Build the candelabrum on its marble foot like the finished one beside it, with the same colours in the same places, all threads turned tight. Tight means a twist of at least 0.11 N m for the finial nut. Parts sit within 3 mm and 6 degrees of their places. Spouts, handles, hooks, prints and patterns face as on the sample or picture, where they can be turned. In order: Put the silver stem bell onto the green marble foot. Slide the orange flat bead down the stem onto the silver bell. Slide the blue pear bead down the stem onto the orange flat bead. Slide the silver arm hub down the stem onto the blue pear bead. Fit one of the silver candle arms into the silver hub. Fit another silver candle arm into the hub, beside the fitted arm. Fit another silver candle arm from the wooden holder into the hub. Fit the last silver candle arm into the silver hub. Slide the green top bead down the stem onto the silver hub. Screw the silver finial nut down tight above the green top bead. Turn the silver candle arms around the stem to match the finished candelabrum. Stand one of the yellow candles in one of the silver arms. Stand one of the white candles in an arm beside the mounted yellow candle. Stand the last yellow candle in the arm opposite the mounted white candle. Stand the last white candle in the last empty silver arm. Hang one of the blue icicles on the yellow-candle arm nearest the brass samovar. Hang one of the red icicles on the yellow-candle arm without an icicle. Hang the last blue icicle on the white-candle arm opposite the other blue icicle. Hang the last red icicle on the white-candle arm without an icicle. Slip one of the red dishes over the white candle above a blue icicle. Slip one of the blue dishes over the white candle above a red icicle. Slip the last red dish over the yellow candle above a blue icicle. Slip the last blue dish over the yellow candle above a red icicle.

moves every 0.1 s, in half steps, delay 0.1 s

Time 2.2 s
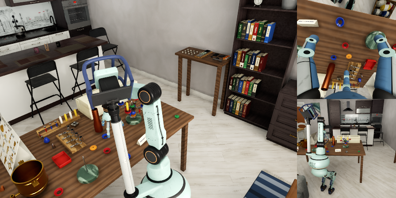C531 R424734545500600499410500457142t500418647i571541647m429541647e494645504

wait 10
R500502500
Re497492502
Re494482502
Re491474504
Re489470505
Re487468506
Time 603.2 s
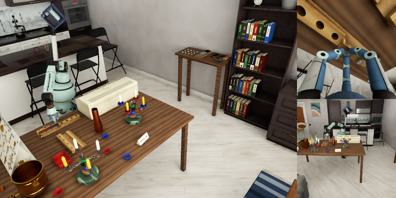C531 R274786649500600500443500418013t500486646i514508646m488507646e268685726

hold
Rt500511495m515492491
hold
R500496500
R500478500
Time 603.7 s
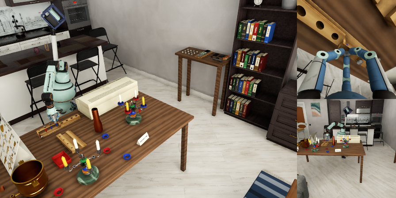C531 R274786649500600500443500418013t500486646i514508646m487507646e268685726

R500458500
R500440500
R500432500500498500500
R500430504500490500500
R503434512500480500500
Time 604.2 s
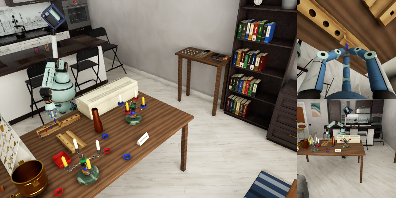C531 R274772649500600500444500417013t500486646i514508646m487507646e267679729

R510442530500470500500
R517450549500464500500
R522456560501462502500
R524462563501462502500
R525466565503462501500
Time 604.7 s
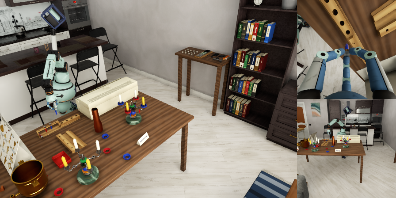C531 R278758661500600499471499404013t500486646i514508646m487507646e269665739

R522466564503464501500
R522464564500462500500
R523466566500462500500
R523466566503464501500
R522464564503464501500
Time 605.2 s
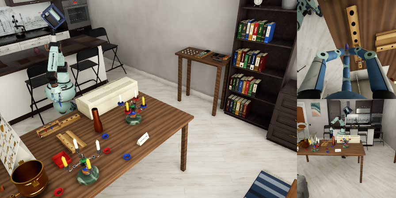C531 R284749679500600499507499400013t500486646i514508646m487507646e273650755

R524466563503462501500
R522466564502462499500
R523464566500462500500
R522464564501464502500
R523466561503466501500
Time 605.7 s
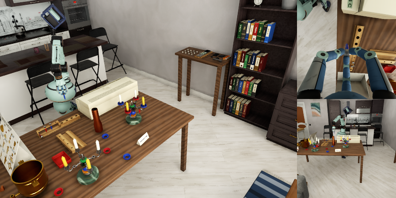C531 R289739696500600499541499409013t500486646i514508646m487507646e274640772

R521470555502468499500
R515478542500474500500
R508486528501484502500
R504492514503492501500
hold
